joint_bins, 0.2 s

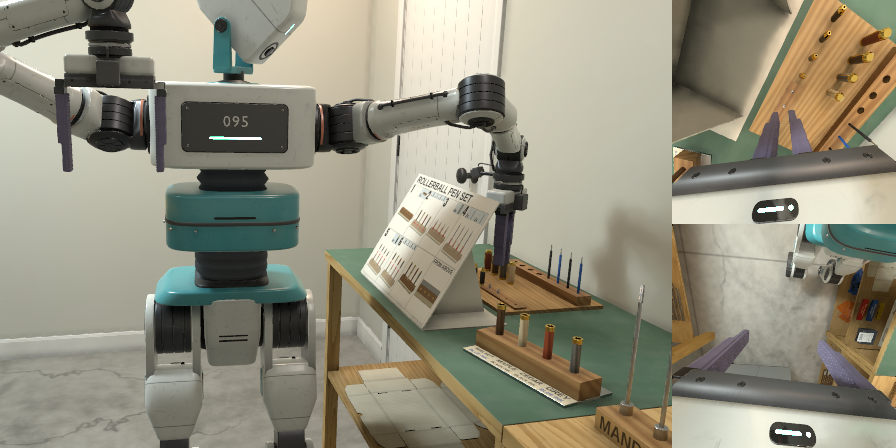R joints 125 49 -90 113 -57 105 -112, 349 -200 351, 0 0 -100, 0 100 0, 128. L joints 108 37 97 110 -98 -69 -104, 57 620 98, 1 0 -100, -66 75 -1, 18. Torso joints 390. Base. Camera 1437 -66 486, -96 20 -21, 20 98 3

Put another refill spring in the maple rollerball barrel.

128 128 128 129 128 128 129 255 126 132 135 126 131 133 126 36 128 128 128 128
